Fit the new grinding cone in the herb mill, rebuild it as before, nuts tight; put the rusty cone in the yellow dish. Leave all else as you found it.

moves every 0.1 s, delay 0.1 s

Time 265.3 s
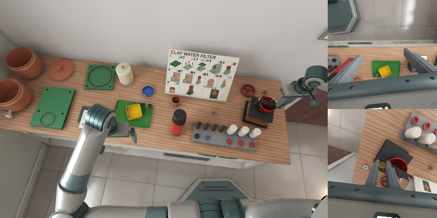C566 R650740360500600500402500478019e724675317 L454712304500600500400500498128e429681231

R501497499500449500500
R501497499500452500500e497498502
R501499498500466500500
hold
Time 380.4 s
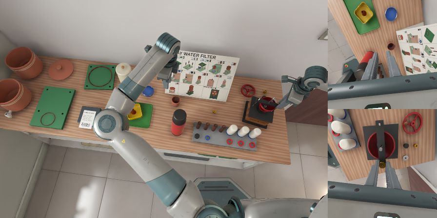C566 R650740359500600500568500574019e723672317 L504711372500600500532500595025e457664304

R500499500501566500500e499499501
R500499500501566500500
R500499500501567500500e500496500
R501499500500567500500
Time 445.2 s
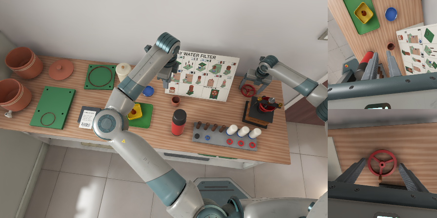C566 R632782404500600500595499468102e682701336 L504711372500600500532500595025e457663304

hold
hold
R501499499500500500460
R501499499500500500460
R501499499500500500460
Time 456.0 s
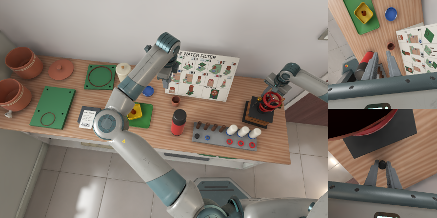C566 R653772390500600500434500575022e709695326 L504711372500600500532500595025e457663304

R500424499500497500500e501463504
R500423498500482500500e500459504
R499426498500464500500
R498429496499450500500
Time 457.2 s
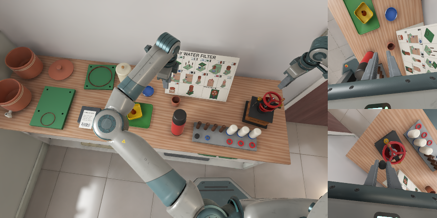C566 R641716369501600501422501437022e712666325 L504710372500600500532500595025e457663304

R491522484
R498516495
hold
hold
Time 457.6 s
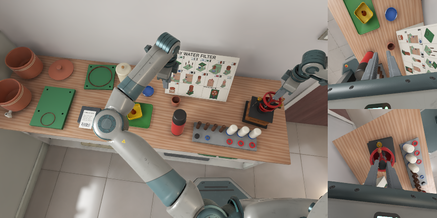C566 R637723364501600499437500422022e712669325 L504711372500600500532500595025e457663304

hold
R500501499
R501503499
R501504499
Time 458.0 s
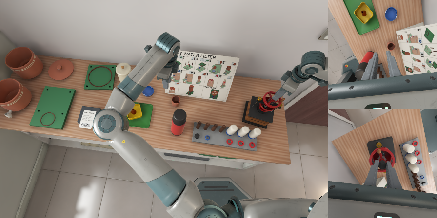C566 R637723363500600499437500422022e712670325 L504710372500600500532500595025e457663304

R501503499
R500502499
hold
hold
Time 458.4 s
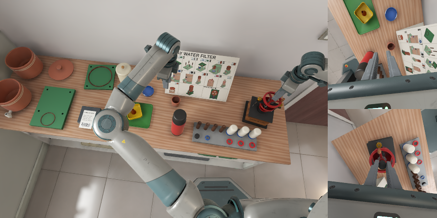C566 R637724363500600500437500422022e712670325 L504710372500600500532500595025e457663304

R500501500
R500500501
hold
R501499501
R501499500
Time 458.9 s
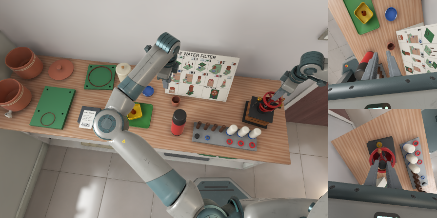C566 R637725364500600499437500422022e711670326 L504711372500600500532500595025e457663304

R501500499
hold
hold
hold
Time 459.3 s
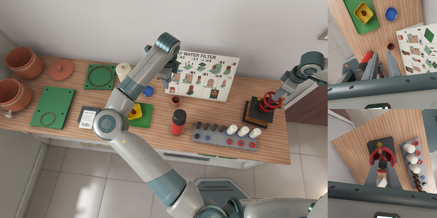C566 R637725364500600499437500422022e712670326 L504711372500600500532500595025e457663304

R500501499
R500502499
R500503499
R501503499
hold
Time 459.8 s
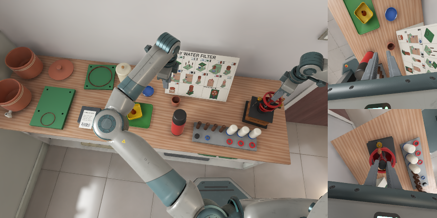C566 R637726364500600499437500422022e712671326 L504710372500600500532500595025e457663304

hold
R501501499501523500500
R501501499501545500500e501497499
R501501499501561500500
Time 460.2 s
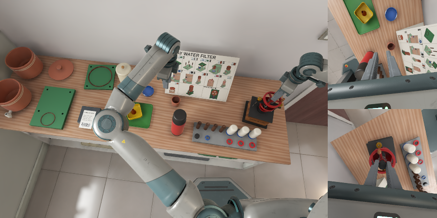C566 R637726364500600500427500432022e712671325 L504710372500600500532500595025e457663304

R501501499501565500500
R501501499501567500500
R501501499500567500500e498496501
R501501499500567500500
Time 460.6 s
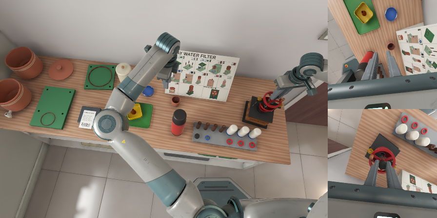C566 R637726364500600500400500494022e712670325 L504711372500600500532500595025e457663304

R501501499500566500500
R501500499500566500500e499496500
R501500499500566500500
R501500499500566500500
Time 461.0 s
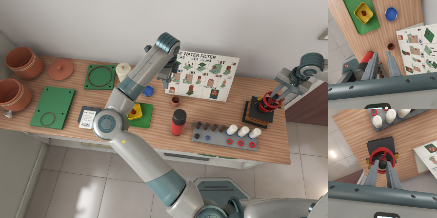C566 R637726364500600500435500576022e713667325 L504711372500600500532500595025e457663304

R501500499500566500500e497494501
R501500499500566499500
R501500499500566499500
R501500499500566500500
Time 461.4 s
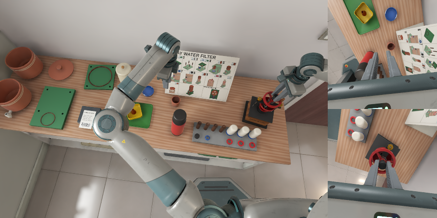C566 R637726364500600500502500600022e713666324 L504710372500600500532500595025e457663304

R501500499500566500500e497495501
R501500499500566500500
R501500499500566500500
R501500499500566500500e499496500
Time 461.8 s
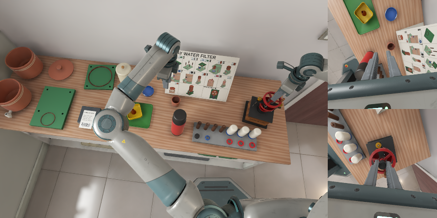C566 R637726364500600500581500559022e713663324 L504711372500600500532500595025e457663304

R501500499500566500500
R501500499500566500500e498493500
R501500499500566500500
R501500499500566500500
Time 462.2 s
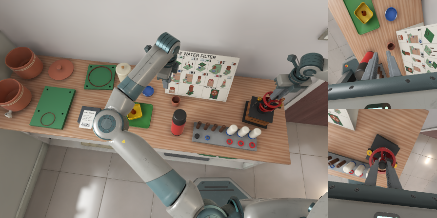C566 R637726364500600500598500482022e713661324 L504711372500600500532500595025e457663304

R501500499500566500500e498494500
R501500499500566500500
R501500499500566500500
R501500499500566500500e497492500
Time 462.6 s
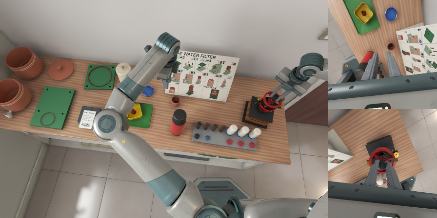C566 R637726364500600500554500416022e712659323 L504711372500600500532500595025e457663304

R501500499500562500500
R501500499500543500500
hold
R501500499500506500500
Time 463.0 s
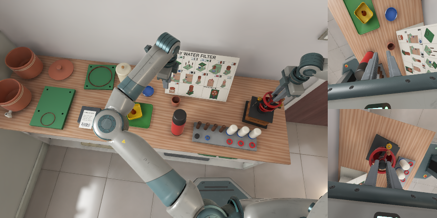C566 R637726364500600500490500400022e712656323 L504711372500600500532500595025e457663304

hold
hold
R501500499500500500512
hold
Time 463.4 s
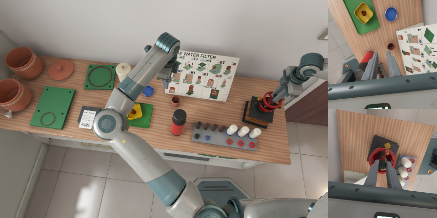C566 R637726364500600500488500401022e712656323 L504711372500600500532500595025e457663304

hold
hold
R500499499500496500500
R500498499500476500500
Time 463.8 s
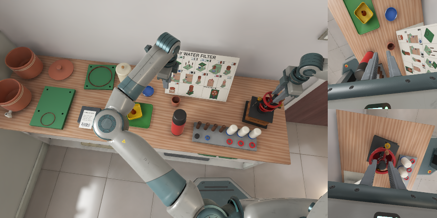C566 R637726364500600500489500401034e712656323 L504710372500600500532500595025e457663304

R500498499500455500500
R500498499500440500500
R501499499500435500500e499506502
R501499499500433500500
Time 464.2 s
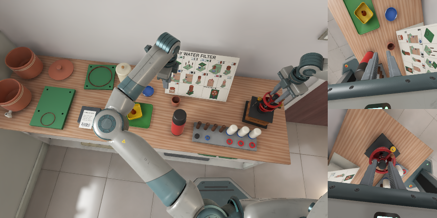C566 R637726364500600500541500409034e712658323 L504710372500600500532500595025e457663304

R501499499500433500500
R500500499500433500500
R500499499500433500500e500509502
R501499499500433500500
